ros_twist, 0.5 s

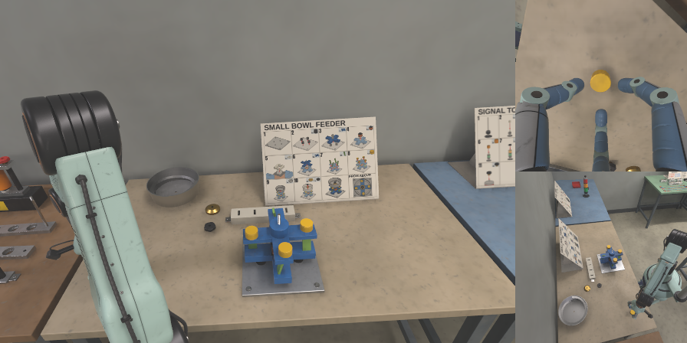R 283 237 62, 0 1 -100, 100 3 0, 51, tips 0 -34 147, 29 17 147, -29 17 147. Base. Camera -283 -193 718, 84 0 -54, -3 -100 -5

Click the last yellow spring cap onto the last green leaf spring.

twist: {linear: {x: -0.001, y: -0.002, z: -0.072}, angular: {x: 0.00, y: 0.00, z: 0.00}}
gripper: {position: 0.051}
thumb: {thumb_x: 0.000, thumb_y: 0.000, thumb_z: 0.000}
index: {index_x: 0.000, index_y: 0.000, index_z: 0.000}
middle: {middle_x: 0.000, middle_y: 0.000, middle_z: 0.000}
cmd_vel: {linear: {x: 0.000, y: 0.000}, angular: {z: 0.000}}
